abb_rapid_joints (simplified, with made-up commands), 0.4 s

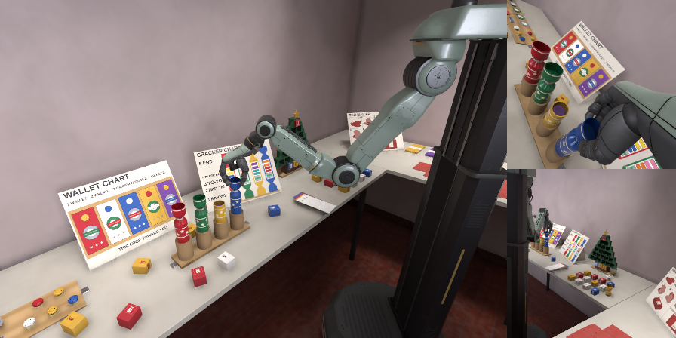R joints -2 27 100 -7 -90 9, 724 19 237, 1 0 -100, 99 -16 1, 38, tips 19 26 148, 31 82 150, 8 83 149, -14 51 68. Torso joints 699. Base. Camera 521 952 727, 12 -90 -42, -99 -12 -2
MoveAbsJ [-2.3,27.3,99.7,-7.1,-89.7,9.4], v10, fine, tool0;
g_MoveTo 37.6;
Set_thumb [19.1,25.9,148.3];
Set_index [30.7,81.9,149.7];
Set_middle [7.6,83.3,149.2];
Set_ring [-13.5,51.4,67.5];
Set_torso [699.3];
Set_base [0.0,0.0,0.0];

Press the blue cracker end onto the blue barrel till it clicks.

MoveAbsJ [-2.3,26.8,99.1,-7.1,-88.6,9.6], v20, fine, tool0;
g_MoveTo 22.6;
Set_thumb [21.9,53.9,141.3];
Set_index [28.3,67.0,145.7];
Set_middle [7.2,72.0,145.3];
Set_ring [-13.5,50.6,68.0];
